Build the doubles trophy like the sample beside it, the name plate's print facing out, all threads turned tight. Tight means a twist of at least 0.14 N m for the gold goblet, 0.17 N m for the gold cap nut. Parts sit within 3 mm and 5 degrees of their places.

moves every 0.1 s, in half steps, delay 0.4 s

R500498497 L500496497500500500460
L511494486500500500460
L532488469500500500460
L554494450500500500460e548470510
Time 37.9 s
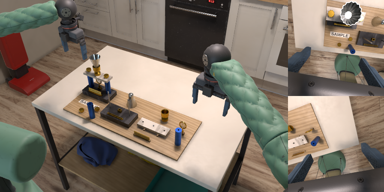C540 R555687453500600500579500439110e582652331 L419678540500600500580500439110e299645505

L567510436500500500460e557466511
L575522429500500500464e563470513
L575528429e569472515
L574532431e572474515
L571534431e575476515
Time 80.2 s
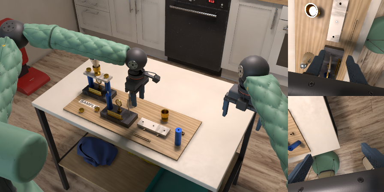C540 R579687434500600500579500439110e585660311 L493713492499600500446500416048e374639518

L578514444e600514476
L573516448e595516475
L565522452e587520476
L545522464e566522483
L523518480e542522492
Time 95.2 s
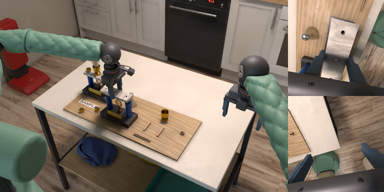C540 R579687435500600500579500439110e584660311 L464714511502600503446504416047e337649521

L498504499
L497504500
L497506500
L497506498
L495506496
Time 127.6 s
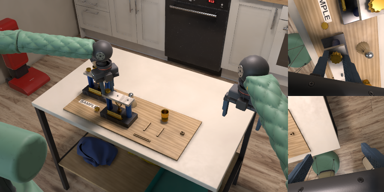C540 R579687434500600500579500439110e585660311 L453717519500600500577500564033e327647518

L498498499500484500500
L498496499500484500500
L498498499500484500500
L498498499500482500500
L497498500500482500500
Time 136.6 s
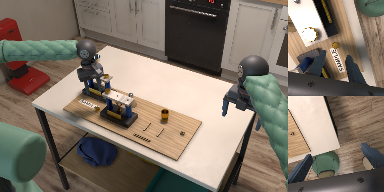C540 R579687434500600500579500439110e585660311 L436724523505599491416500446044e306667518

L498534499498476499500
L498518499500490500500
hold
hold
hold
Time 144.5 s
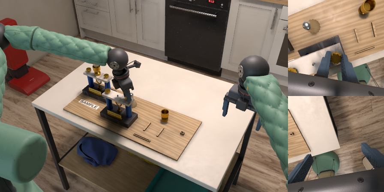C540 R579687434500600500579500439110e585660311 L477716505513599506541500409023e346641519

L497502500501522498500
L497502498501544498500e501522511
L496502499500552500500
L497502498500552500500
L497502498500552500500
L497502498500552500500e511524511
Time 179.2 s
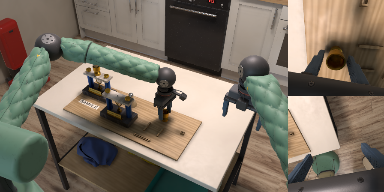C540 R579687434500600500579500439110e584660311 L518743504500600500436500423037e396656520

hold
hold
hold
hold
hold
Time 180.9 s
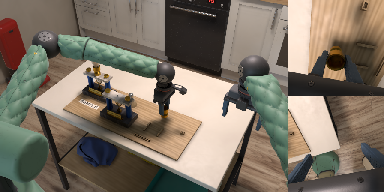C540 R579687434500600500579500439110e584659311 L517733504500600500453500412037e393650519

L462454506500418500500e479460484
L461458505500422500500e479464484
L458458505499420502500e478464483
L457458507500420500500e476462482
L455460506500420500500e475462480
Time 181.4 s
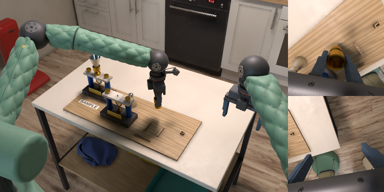C540 R579687434500600500579500439110e584660311 L508720505500600500527500404037e384636515

L455464506500420500500e475464480
L454464507500420500500e472470484
L452466506500420500500e467494500
L452468506500422500500
L451468508500420500500e465504503
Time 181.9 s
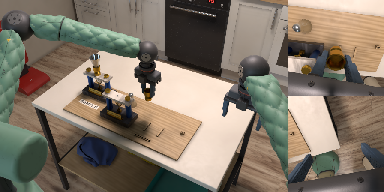C540 R579687434500600500579500439110e584660311 L497710507500600500587500450037e373623508

L451468508500420500500e465504503
L449470506500420500500e463512509
L451470505500420500500e464506505
L448474508500418500500e466490491
L449476506500424500500e470476480
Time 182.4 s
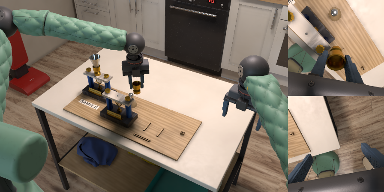C540 R579687434500600500579500439110e584660311 L484702509500600500597500524037e360620507

L449478506500430500500e472476478
L454484507500442500500e475484483
L461494505500462500500
L469500504500480500500
L482500504500492500500
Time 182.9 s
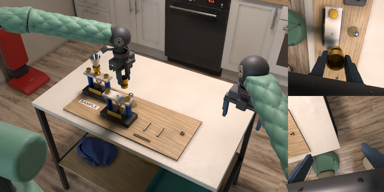C540 R579687434500600500579500439110e585660311 L471696511500600500556500583037e346616503

hold
hold
hold
L497520498
L496542499
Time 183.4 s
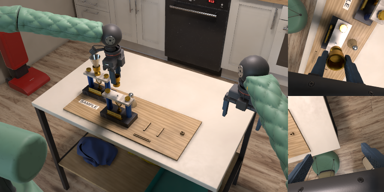C540 R579687434500600500579500439110e585660311 L465695512500600500538500592037e341615501

L496552499e522516517
L497546500
L498534499
L497520498
L496508499
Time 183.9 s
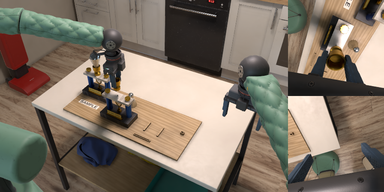C540 R579687435500600500579500439110e585660311 L465703512500600500538500592037e342617503

L496506499
L497506500
L497506500
hold
hold
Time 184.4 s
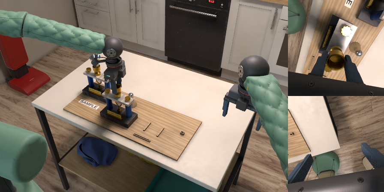C540 R579687434500600500579500439110e585660311 L465710512500600500538500592037e343619504

hold
hold
hold
hold
hold
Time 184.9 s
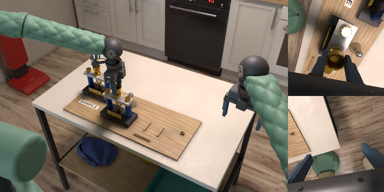C540 R579687434500600500579500439110e585660311 L464711512500600500538500592037e343619505

hold
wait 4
L498498499500544500500e509522517
L498498499500590500500
L498498499500602500500e501548534
L498498499500606500500
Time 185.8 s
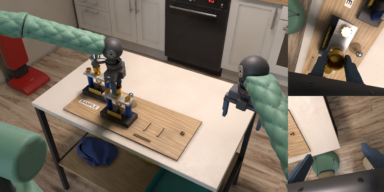C540 R579687434500600500579500439110e585660311 L464711512500600500538500592037e343619505

L500498497500606500500e505546529
L498498499500604500500
L497498498500604500500e505542526
L497498498499606502500
L497498498499604502500e508538522
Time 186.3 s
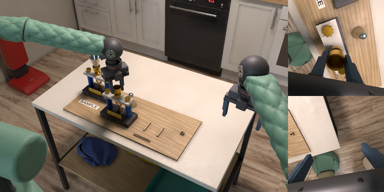C540 R579687434500600500579500439110e585660311 L465711512500600501597500524037e340630512

L497498498499604502500
L497498498499604502500e510536520
L497498498499606502500
L497498498500606500500e511534519
L497498498500604500500
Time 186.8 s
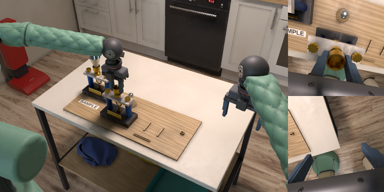C540 R579687434500600500579500439110e584660311 L465711512500600501572500431037e338640517

L497498498500606500500e513530515
L498498499500604500500
L497498498500602500500e510528513
L497498498500604500500
L497498498500604500500e513528513
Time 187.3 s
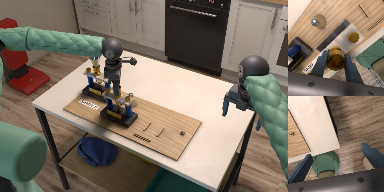C540 R579687434500600500579500439110e585660311 L465711512500600500479500402037e338648521

L497498500500608500500
L498498499500606500500e513528513
L498498499500606500500
L498498499500604500500e513524510
L497498500500604500500
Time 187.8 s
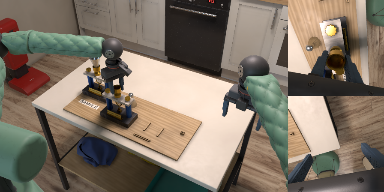C540 R579687434500600500579500439110e585660311 L465711512500600500407500464037e338655524

L498498499500604500500e513524510
L498498499500604500500
L498498499500606500500e513524510
L498498499500598500510
L498498499500558500500
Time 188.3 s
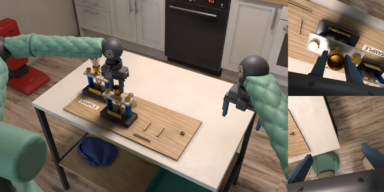C540 R579687434500600500579500439110e584660311 L464711512500600500419500559037e339661526

L498498499500520500500
hold
hold
hold
L497498500500454500500e507490498
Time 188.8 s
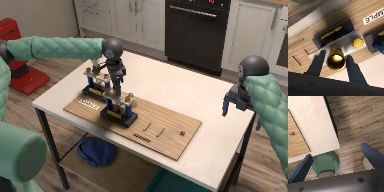C540 R579687434500600500579500439110e585660311 L465711512499600500474500597047e340666527

L497496500500410500500
L498496499501398498500e505484496
L497498498501398498500
L497496498500396500500e506480495
L497496500500394500500
L497496500500396500500e508484496
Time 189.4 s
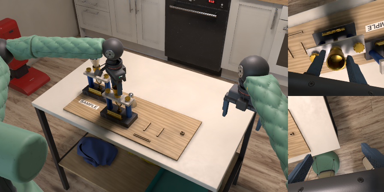C540 R579687434500600500579500439110e584660311 L465711512500600500436500577047e339662526

L497498500500396500500e506480495
L498498499500394500500
L498496499500394500500e509480495
L497498500500396500500
L497496500500394500500e509476492
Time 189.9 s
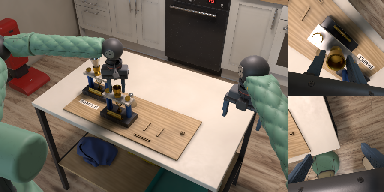C540 R579687434500600500579500439110e585660311 L465711512500600500401500487047e339656524

L497498498500394500500
L497496498500394500500e512476491
L497498500500396500500
L497496500501396498500e512476491
L497498500500396500500e513472490
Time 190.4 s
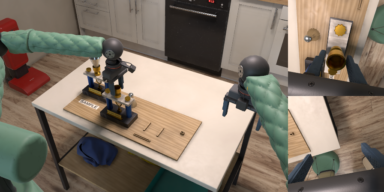C540 R579687434500600500579500439110e585660311 L465711512500600500458500409047e338649521

L497496500500394500500
L498498499500394500500e514472488
L497498498500394500500
L497496498500396500500e515470487
L497498500500396500500
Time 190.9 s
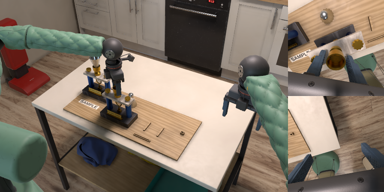C540 R579687434500600500579500439110e585660311 L465711512500600500554500416047e339642518

L497496500501396498500e518466483
L497498500500394500500
L497496500500396500500e519466482
L496496499500398500500
L497496498501396498500e523460477
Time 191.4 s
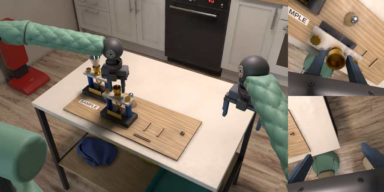C540 R579687434500600500579500439110e585660311 L465711512500600500600500501047e340632513

L498498499500402500500
L497496500500442500500
L497498500500482500500
hold
L497498500500500500485
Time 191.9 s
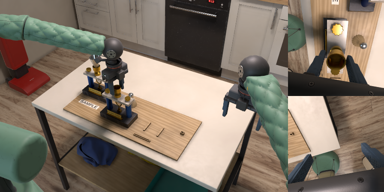C540 R579687434500600500579500439110e585660311 L465711512500600500553500585047e343620506

hold
hold
hold
hold
hold
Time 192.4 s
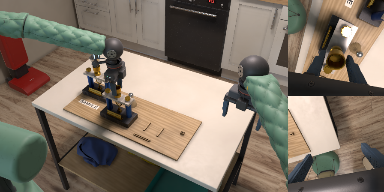C540 R579687434500600500579500439110e585660311 L465711512499600500538501592037e343620505

hold
hold
hold
L497498498500544500500e506522515
L497498498500590500500
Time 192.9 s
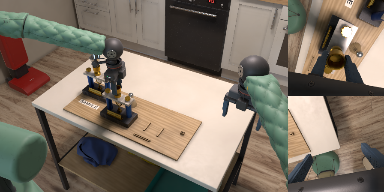C540 R579687434500600500579500439110e585660311 L465711512500600500538500592037e343620505

L498498499500606500500e500548533
L498498499498604499500
L498498499498604499500e501546531
L498498499498606499500
L498498499498606499500e505542526
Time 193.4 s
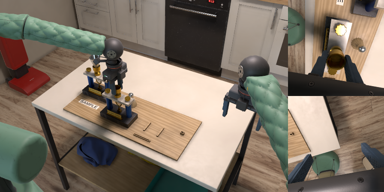C540 R579687434500600500579500439110e584660311 L465711512499600500574500568037e341626509

L498498499498608499500
L498498499500606500500e506540522
L498498499500604500500
L498498499500604500500e508536519
L498498499500604500500
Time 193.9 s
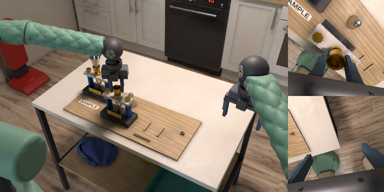C540 R579687434500600500579500439110e585660311 L465711512500600500597500474037e339637516

L498498499500606500500e509532517
L498498499500606500500
L498498499500606500500e511530516
L498498499500606500500
L498498499500604500500e512530514
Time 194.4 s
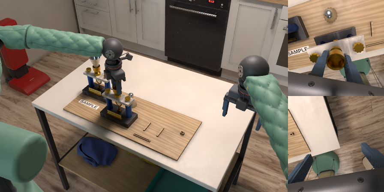C540 R579687434500600500579500439110e584660311 L465711512500600500530500405037e338645520

L498496499500604500500
L498496499500606500500e513528513
L498498499500604500500
L497496498500606500500e511526511
L498496499500604500500
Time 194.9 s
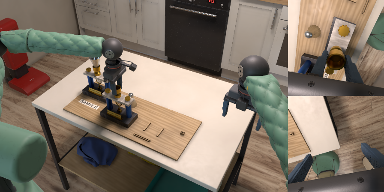C540 R579687434500600500579500439110e585660311 L465711512500600500436500423037e338653523

L498496499500604500500e513524510
L497496498500606500500
L497498498500604500500e513526510
L498498499499604502500
L497498498500604500500e514522508
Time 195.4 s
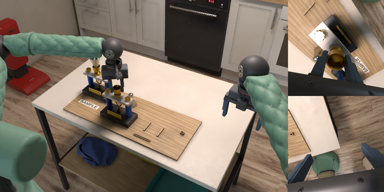C540 R579687434500600500579500439110e585660311 L465711512500600500401500514037e339659525

L497496498500598500510
L498496499500560500500
hold
hold
L496500499
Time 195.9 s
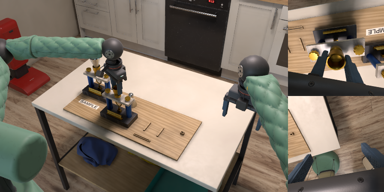C540 R579687434500600500579500439110e585660311 L465711512500600500457500590036e339665527

hold
hold
hold
hold
hold
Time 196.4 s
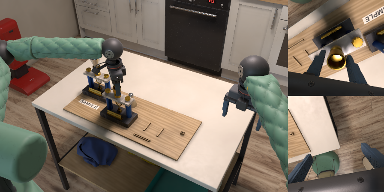C540 R579687434500600500579500439110e585660311 L464711512500600500474500597047e339666527

hold
L498496499500456500500e508490499
L498496499500412500500
L498496499500396500500e508482496
L497498500500396500500
L497496500500394500500e506482495
L497498500500396500500
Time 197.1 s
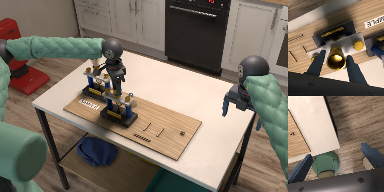C540 R579687434500600500579500439110e585660311 L465711512500600500444500583047e339664527

L497496500500396500500e506480495
L496498499500396500500
L497496498500394500500e509480495
L498498499500394500500
L498496499500394500500e511478493
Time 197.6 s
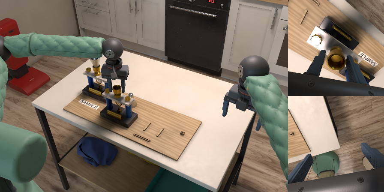C540 R579687434500600500579500439110e584660311 L465711512500600500400500498047e339658525

L498498499500396500500
L497496500500396500500e511476493
L497498500500394500500
L498496499501394498500e512476491
L496500499500394500500
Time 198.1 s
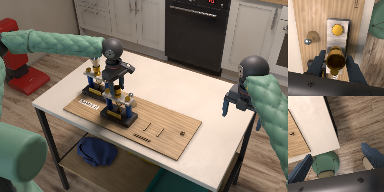C540 R579687434500600500579500439110e584660311 L465711512500600500448500414047e338651522

L496496499500394500500e513474490
L497496500500394500500
L498496499500396500500e514470488
L497498500500396500500
L497498500500394500500e515470487
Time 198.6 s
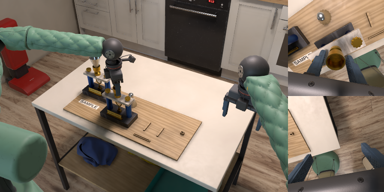C540 R579687434500600500579500439110e585660311 L465711512500600500546500411047e338644519

L496498499500396500500
L498496499500398500500e517468485
L498498499500394500500
L497496500500394500500e519464482
L496498499501396498500
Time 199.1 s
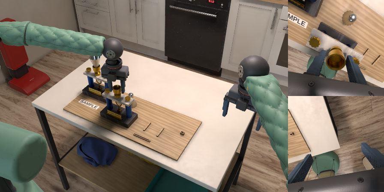C540 R579687434500600500579500439110e585660311 L464711512500600500599500490047e339635514

L497498498503396500500e523462477
L497498500500404500500
L497496500500438500500
L497498500500480500500
Le514498501
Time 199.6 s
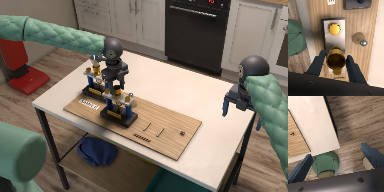C540 R579687434500600500579500439110e585660311 L465711512500600500562500578047e342624508

L497498500500502500485
L497496498
hold
hold
hold
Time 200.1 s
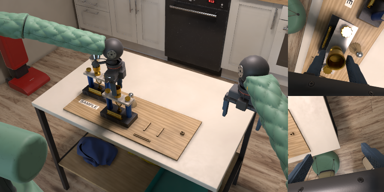C540 R579687435500600500579500439110e585660311 L465711512500600500538500592043e343620505

hold
hold
hold
L498498499500544500500
L498498499500588500500e501544531
L497498500498604499500
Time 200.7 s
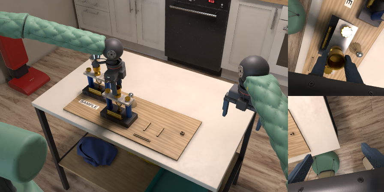C540 R579687434500600500579500439110e584660311 L465711512500600500539500592036e343620505

L498498499498604499500e501546531
L498498499498606499500
L498498499500604500500e505542526
L498498499498606499500
L498498499498604499500e507540523
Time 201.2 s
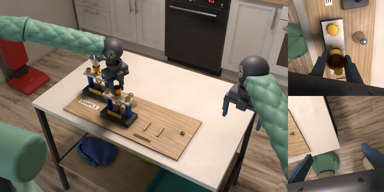C540 R579687434500600500579500439110e584660311 L465711512500600501591500542036e340629511

L498498499500606500500
L498498499500606500500e508538522
L498498499499604502500
L498498499500606500500e509534517
L498498499500606500500
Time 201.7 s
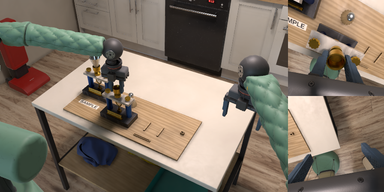C540 R579687434500600500579500439110e585660311 L465711512500600501584500446036e339639517

L498498499500604500500e511532516
L498498499498604499500
L498498499500606500500e509530515
L497498498500606500500
L498498499500604500500e510528513
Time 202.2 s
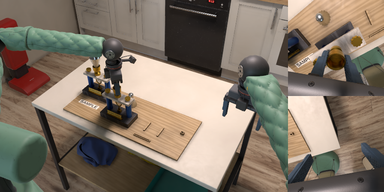C540 R579687434500600500579500439110e584660311 L465711512500600500500500400036e338647521

L498498499500606500500
L497498498500606500500e510528513
L497498498499602502500
L497498498499604502500e511526511
L498498499500604500500
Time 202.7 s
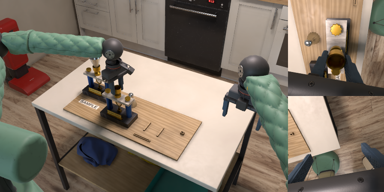C540 R579687434500600500579500439110e584660311 L465711512500600500415500447036e338655524

L497498498500606500500e513526510
L497498498500606500500
L497498498499604502500e511522509
L498498499499604502500
L498498499500600500510e511522509
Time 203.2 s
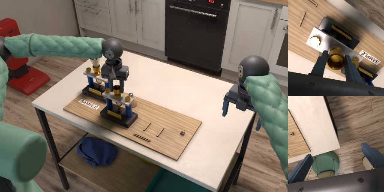C540 R579687434500600500579500439110e585660311 L465711512500600500409500542036e339661526

L497498498500562500500
L497498498500522500500
hold
hold
hold
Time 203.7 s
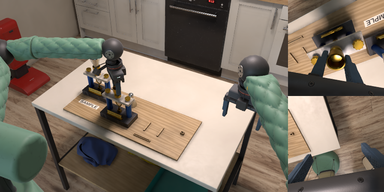C540 R579687434500600500579500439110e585660311 L464711512500600500473500596046e340665527

L497496500500456500500
L497496500500412500500e507488498
L498498499500396500500
L498498499500398500500e505484496
L497496500500396500500
L497496500500394500500e506480495
